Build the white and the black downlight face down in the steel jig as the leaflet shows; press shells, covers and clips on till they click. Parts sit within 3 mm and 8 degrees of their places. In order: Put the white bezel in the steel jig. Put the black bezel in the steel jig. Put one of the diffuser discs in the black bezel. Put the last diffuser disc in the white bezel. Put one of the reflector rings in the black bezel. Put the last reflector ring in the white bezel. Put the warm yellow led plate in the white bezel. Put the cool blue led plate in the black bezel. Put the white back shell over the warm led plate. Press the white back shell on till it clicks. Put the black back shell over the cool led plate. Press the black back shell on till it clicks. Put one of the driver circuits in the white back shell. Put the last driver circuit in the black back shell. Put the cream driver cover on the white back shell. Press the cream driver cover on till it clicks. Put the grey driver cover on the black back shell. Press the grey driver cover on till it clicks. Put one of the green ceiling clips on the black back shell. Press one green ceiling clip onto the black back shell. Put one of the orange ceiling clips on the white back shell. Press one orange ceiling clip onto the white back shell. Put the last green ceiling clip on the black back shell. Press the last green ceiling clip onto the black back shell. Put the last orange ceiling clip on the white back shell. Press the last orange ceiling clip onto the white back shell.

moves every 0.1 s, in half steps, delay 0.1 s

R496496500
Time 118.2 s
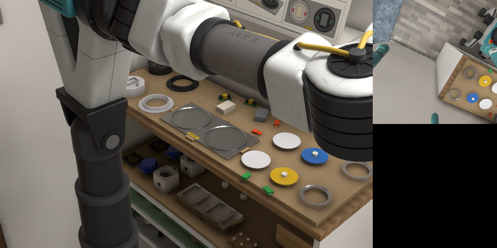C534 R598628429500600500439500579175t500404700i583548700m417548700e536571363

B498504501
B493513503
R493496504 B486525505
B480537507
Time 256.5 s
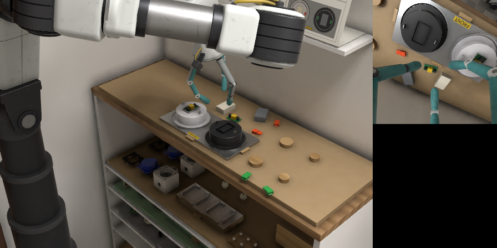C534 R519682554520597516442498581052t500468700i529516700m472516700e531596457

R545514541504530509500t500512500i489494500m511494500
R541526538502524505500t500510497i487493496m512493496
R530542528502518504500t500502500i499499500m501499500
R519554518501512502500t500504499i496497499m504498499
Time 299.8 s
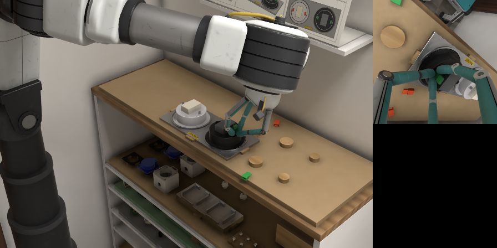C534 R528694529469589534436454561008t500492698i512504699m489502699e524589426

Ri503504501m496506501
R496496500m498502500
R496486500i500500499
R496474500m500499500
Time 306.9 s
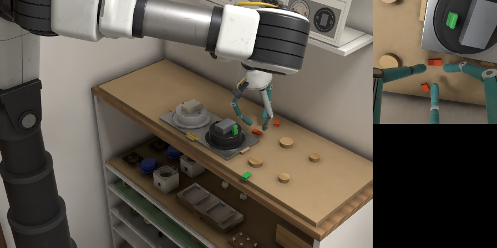C534 R544698546515597520460487591035t500476699i521512699m479512699e530593446

hold
R496508502500498500500
R496518502
R496524502
R498522501
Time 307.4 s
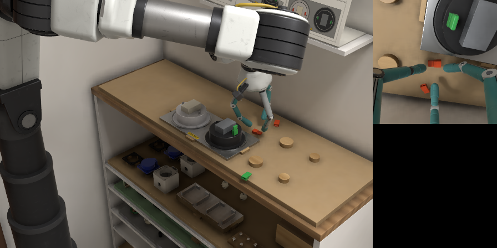C534 R544700546515597521459487590035t500476699i521512699m479512699e530594447

R497516499
R497510499
R496504500
hold
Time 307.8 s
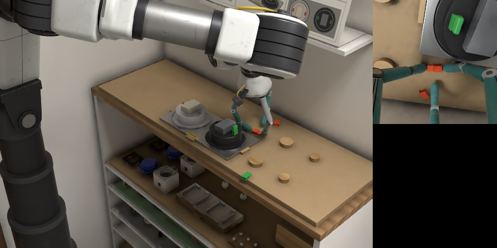C534 R544703546515597521459487590035t500476699i521512699m479512699e530596447

Rt500504500i496498500m504498500
Rt500509501i492495501
Rt500505500i497498500
R496502502t500505500i496497500m504498500
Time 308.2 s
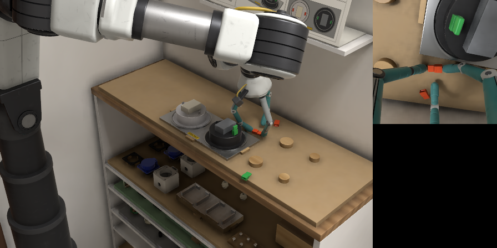C534 R544703546515597520459487590029t500478699i517511699m482510699e530596447

Rt500499499i501500499
Rt500501500i500499500m499500500
Rt500505499i495496498m503498499
Rt500507499i493495498m505497498
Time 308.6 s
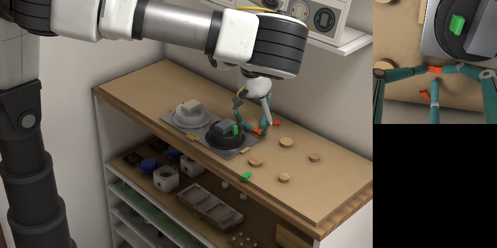C534 R544703546515597520459487590026t500479699i517510699m484509699e530596448

hold
hold
hold
R495474502i496494498
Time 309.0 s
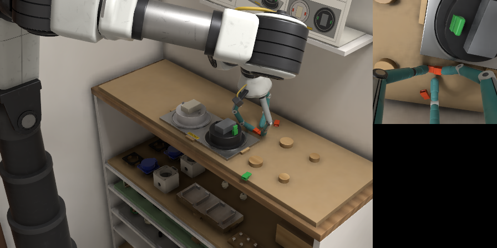C534 R545703546515597520459487590020t500481699i514511699m490506697e530596447

R493448503
R487422506502506499500t500505499i495495499m501500500
R475416507500514500500t500504499i496496499
R462424513500524500500t500503499i497497499m499501500e504474505
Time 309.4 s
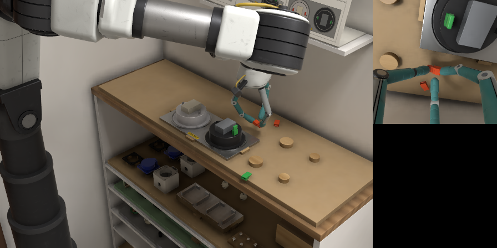C534 R543695546516597521461487591016t500483699i512509699m490506697e530593446

R446440517500534500500i498496499m499501501
R433456526499546498500
R417470531500556500500
R402484535500566500500
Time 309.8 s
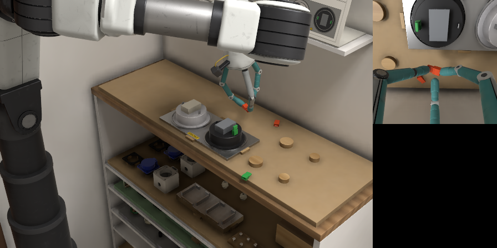C534 R535685549520597517482487597017t500482699i512510698m489507698e531590449

R390492538500574500500e503526595
R383498542500578500500e498530613
R384498543500578500500
R395500539500572500500t500504499i497496499m501499499
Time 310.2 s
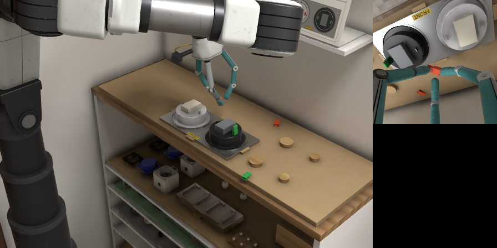C534 R517684555525597507524487596017t500482699i512510698m489507698e531594465

R409500532500562500500t500505499i497495499m502498499
R434508523500546500500
R456518515500532500500t500504499i498496499m500500501
R477516508t500503499i499496499m499501501
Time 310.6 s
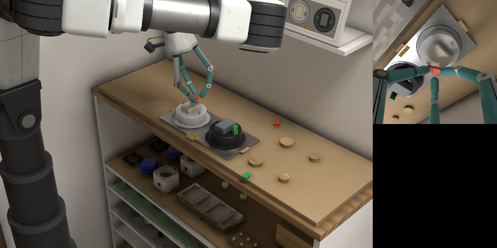C534 R502685560526597498556487582015t500483699i511510699m491505697e528600482

hold
R496502500
hold
hold
hold
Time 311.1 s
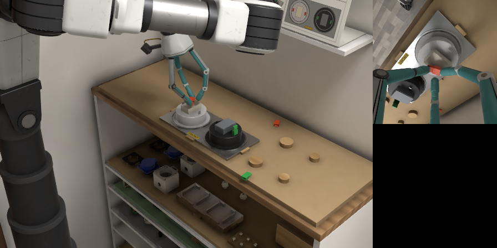C534 R501687560526597497560487579016t500483699i512510699m490506698e527603485

hold
R496506502
R495512502
R495514502
R496510502
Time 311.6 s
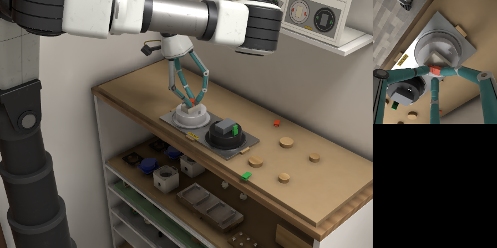C534 R500688561526597497560487579016t500483699i512510699m490506698e527603485

hold
hold
Rt500501500i501497500m497502500
Rt500496501i505500501m492504501
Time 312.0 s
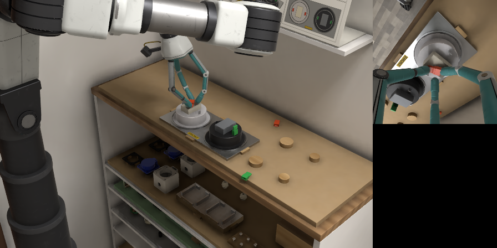C534 R500689561526597497560487579017t500483699i512510699m490506698e527604485

Rt500493501i508502501m490506501
Rt500492501i508502500
Rt500492501i505502500
Rt500495500
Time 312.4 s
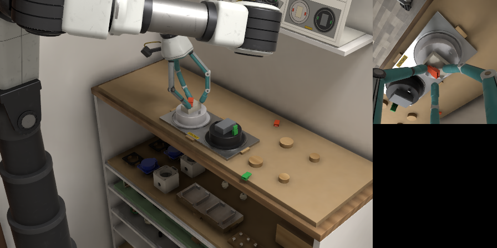C534 R500689561526597497560487579032t500478699i519512699m480512699e527604485

Rt500495501
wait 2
R495472498497496499500i502501501
R492446497497488499500e508466499
R489436494493468499500t500501500e512454497
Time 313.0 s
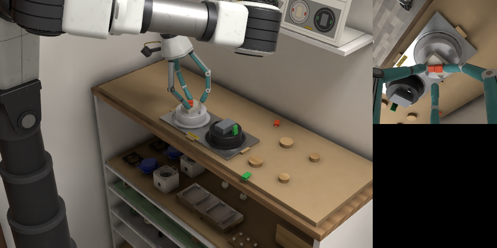C534 R500688561526597496559487580037t500474700i521512699m479512699e527604485

R484448488488446499500t500502500i499499500e512454492
R479470483484424498500t500503499e509462491
R477486482481410497500t500503500i497498500m502499501e508472488
R474498481481402497500t500505500i495497500m504498501e507474486
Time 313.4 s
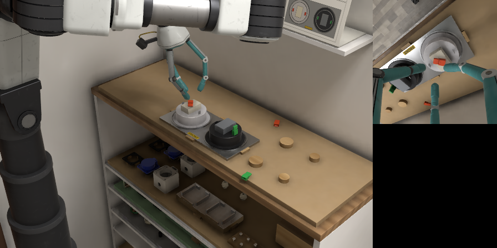C534 R498679559527596499535491593036t500475700i521512700m479512699e528596485

R473502479480400496500t500505500m504497500e508474483
R472504477480400496500t500505499i493496498m506496498e509472481
R472504477481398493500t500514495i482490493m517490493
R472504477484398490500t500501500i501500500m500501500
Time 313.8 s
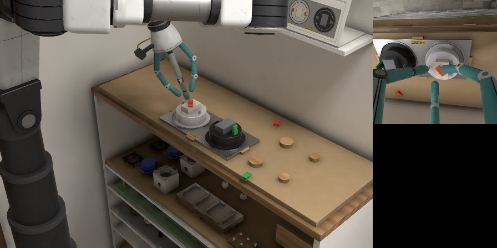C534 R494680556529596505477502597024t500481699i516509699m484509699e530592483

R475504478487398486500m495503502
R476504480491400484500t500493503e509478465
R481504482494400481500i503502501e507480462
R488504488496400476500e506490456
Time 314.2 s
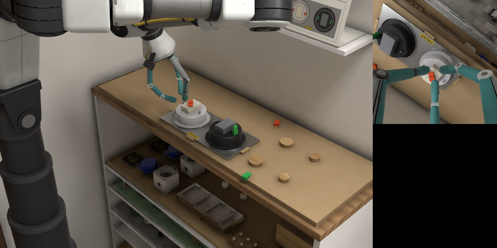C534 R491681553530594515426513566022t500482699i516508699m485509699e531589479

R496506495496402471500e504516446
R505506502497404464500e501546429
R510508508499406459500e496572412
R516510510504410450500e489580406
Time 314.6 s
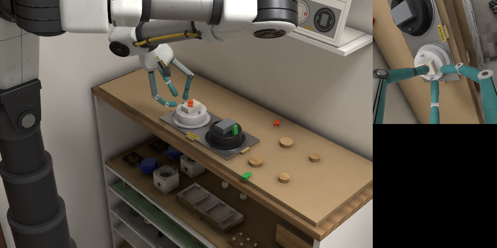C534 R490681553531590531405528513024t500482700i516509699m484509699e532590472

R518510512511416442500e478590393
R520510511520420436500e468590374
R519512509525424434500e459578365
R521510508528428435500e460548371
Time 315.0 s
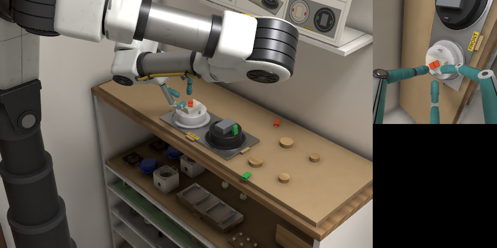C534 R494683556536577553424557470024t500482700i516509699m484509699e529605456

R519512507527432438500e469516391
R515512509524440445500e472506409
R511510506519448454500e479496428
R509508505514462467500e485494447
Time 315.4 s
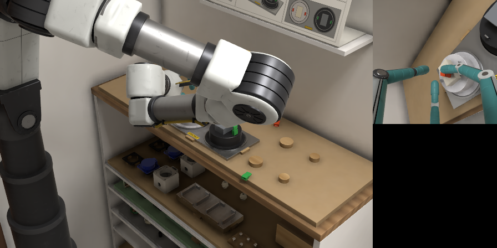C534 R498683560534553578465584458024t500482700i516509699m484509699e523611437

R506504504509472476500
R502502504
hold
hold
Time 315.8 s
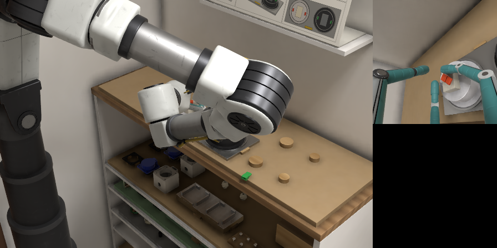C534 R499684561526543586488590459024t500482700i516509699m484509699e521611432

hold
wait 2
R498496501
R499496503
hold
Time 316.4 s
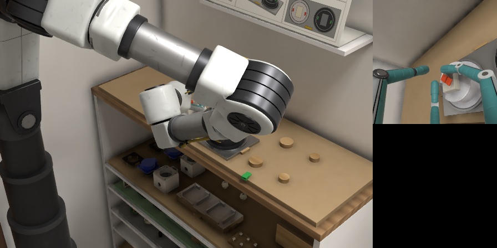C534 R499684561526543587488590459024t500482700i516509699m484509699e521611431

hold
hold
R499500503502490499500
R500502504502480499500
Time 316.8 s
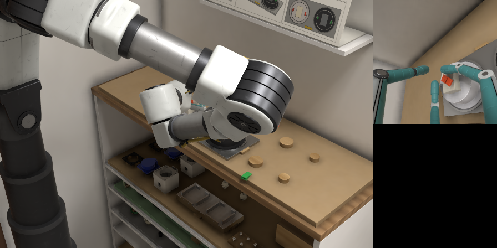C534 R499684561525543587488590459024t500482700i516509699m484509699e521611431

R501506506500472500500
R501510506500468500500
R500518504498474501500
R501526502498484501500
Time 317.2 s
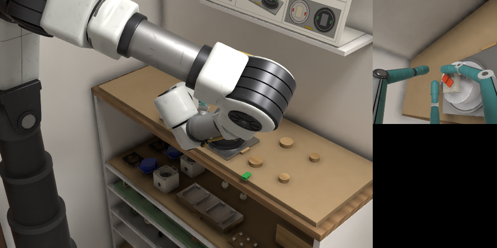C534 R499685563511542590495591459024t500482700i516509699m484509699e521608429

R498522501498492501500
R496514502
hold
hold
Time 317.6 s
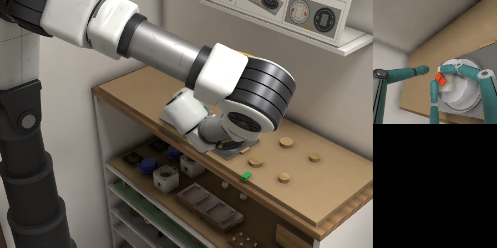C534 R499689562507542590497591458023t500482700i516508699m484508699e521608429

Ri500502500
Rt500503500i497501500m502501501
Rt500505500i496499501m504500501
Rt500505500
Rt500505500i495499500m505499500
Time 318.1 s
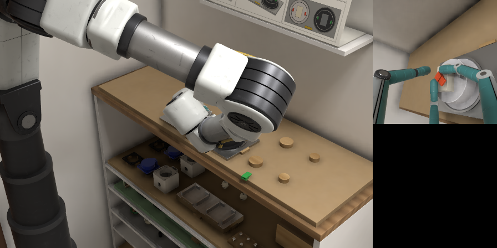C534 R499689562506543590497590458017t500486700i514506700m486506700e521608429

Rt500501499i497500499m502500499
R496498502t500504498i493497497m507497497
Rt500506497i489495495m511495495
Rt500506498i489495496m511495496
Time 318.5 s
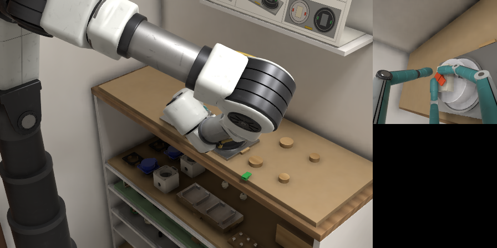C534 R499689563506543590497590457010t500490698i512505699m488505699e521608429

hold
hold
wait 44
R494498501
hold
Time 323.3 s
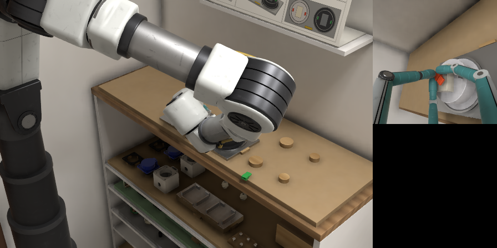C534 R499689563506543590497590458006t500495697i511502698m489502698e521608429

hold
hold
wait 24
R496468500499502503500
R494442496496506511500
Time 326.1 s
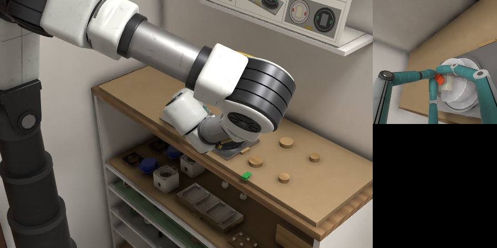C534 R498689562506543590497590458006t500495697i511502698m489502698e521608429

R489434490492516530500
R483450481487526550500e500456471
R479468477482536567500
R479482472479542580500
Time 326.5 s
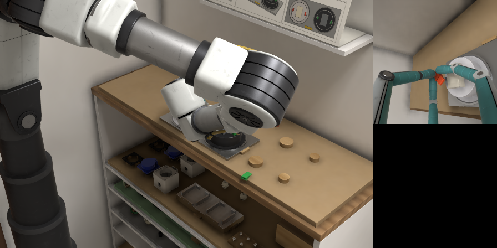C534 R497681561507548588480587455006t500495697i511502698m489502698e521603425

R480490470475546586500
R482492469474548588500
R488494473473550587500
R493494479472554585500
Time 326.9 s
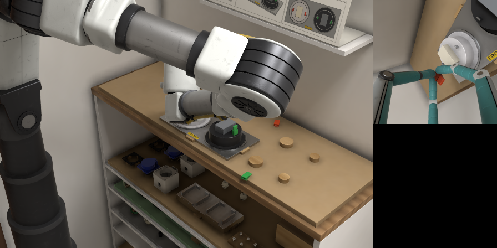C534 R494679555501562579431558456006t500495697i511502698m489502698e522596422

R502494486471556581500
R507494490467560578500e509462511
R515494500464562575500e512470517
R521496504460564573500e517468532
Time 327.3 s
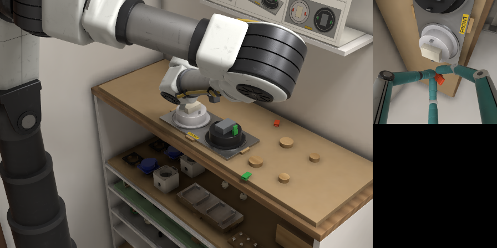C534 R494679551492572568403509479006t500495697i511502698m489502698e523590423

R526496510459564569500e523456547
R533496514455566566500e526450558
R537498519454566564500
R537504519456564559500
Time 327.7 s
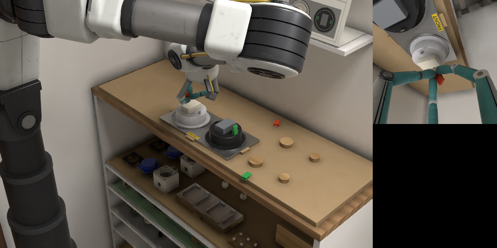C534 R499680552482582555408467520006t500495697i511502698m489502698e526583430

R532522517460556553500
R526538515467546543500
R517552508478532530500e511506550
R506552504488518516500
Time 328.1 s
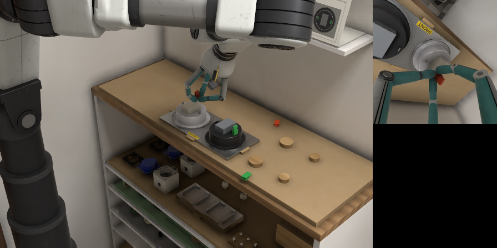C534 R505684554471586542436450558006t500495697i511502698m489502698e530579442

R500536500
R497518499
hold
hold
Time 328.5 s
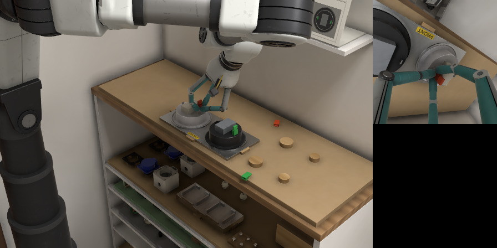C534 R506691554468586540444449565006t500495697i511502698m489502698e531581446

hold
hold
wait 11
R496504500499502498500
R496510500497502499500
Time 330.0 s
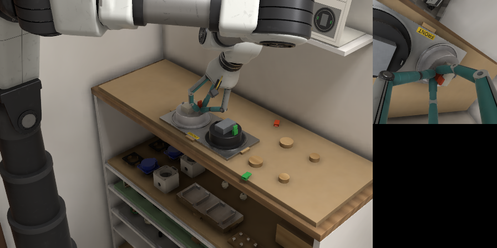C534 R506691554468586540444449565006t500495697i511502698m489502698e531581446

R494516501
R496516502
R496512502499500498500
hold
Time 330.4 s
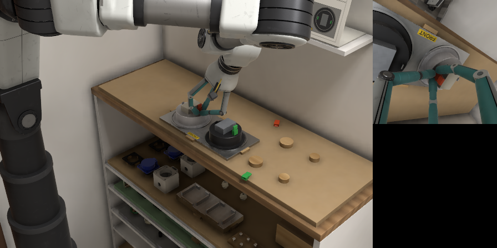C534 R506694554469587539445450566006t500495697i511502698m489502698e531582448

hold
hold
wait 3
Rt500499500i491499497m509499497
Rt500495501i495502499m505502499
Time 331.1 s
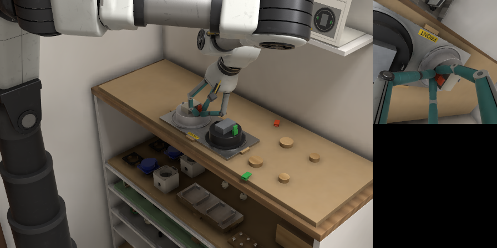C534 R506694554469587539444450567006t500495697i511502698m489502698e531582448

Rt500490503i501505501m499505501
Rt500490503i504506501m497506501
Ri504505501m497505501
Ri503503500
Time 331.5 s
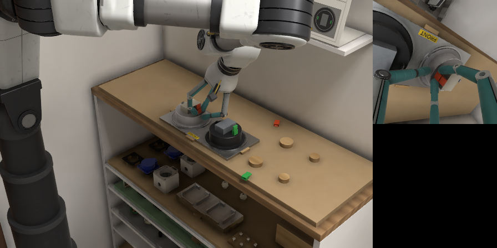C534 R506694554469587539444450567018t500485699i514507699m486508699e531582448

R498492501t500499500i501501500m499501500
R498480501
R495472502497500497500i499500500m500499500
R492474506487500491500
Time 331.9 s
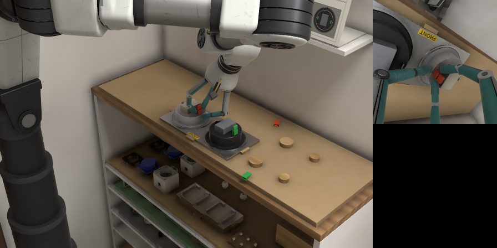C534 R506693554469587539444450567022t500483700i516509699m485509700e531582448

R489482509476498480500
R485488515465498472500
R485492520458498466500e506460616
R483492521455500463500e499456639
